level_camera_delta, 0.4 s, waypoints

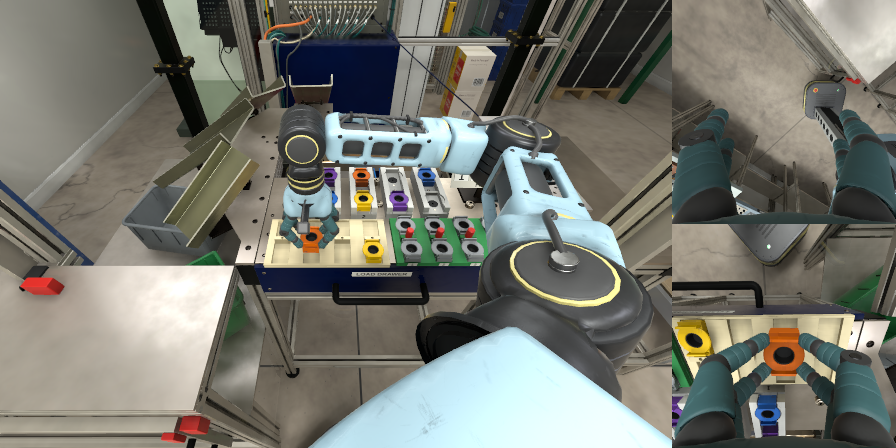R -49 436 359, -1 100 0, -100 -1 0, 27, tips 19 -21 131, 19 22 130, -19 22 131, -19 -22 131. L -529 57 -184, 0 100 0, 74 0 67, 112, tips 19 66 131, 19 -66 131, -19 -66 131, -19 66 131. Base. Head -42 48. Camera 504, 0 75 67, 100 0 0

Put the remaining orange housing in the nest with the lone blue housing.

R635482567500500500485t500508498i500488496m500488496r500513496 L501500500500500500500 E500500
